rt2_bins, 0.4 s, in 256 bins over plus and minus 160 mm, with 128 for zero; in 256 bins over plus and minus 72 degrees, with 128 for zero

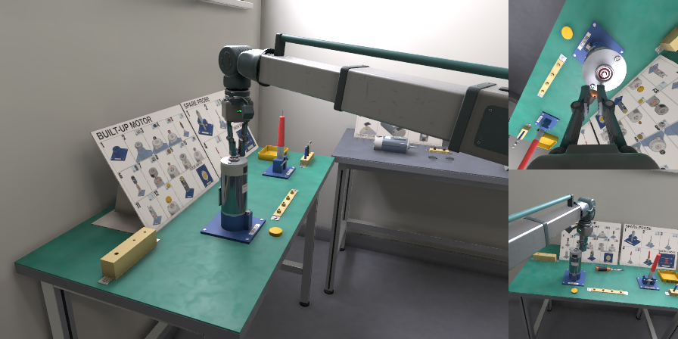R 813 -344 211, 0 0 -100, 76 66 0, 12. Base. Camera 452 498 500, 33 -88 -35, -93 -35 2

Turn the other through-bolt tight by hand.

0 125 126 128 128 128 75 233 128 128 128
